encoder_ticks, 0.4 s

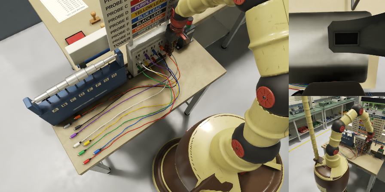R joints 17 20 33 91 2 34 -20, 583 -159 109, 4 1 -100, 2 -100 0, 13. Torso joints 255. Camera 146 345 986, 32 -25 -92, -58 -81 2
2238,2276,2421,3082,2070,2433,1825,13,255

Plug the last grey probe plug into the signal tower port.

2238,2273,2419,3083,2068,2437,1828,27,255
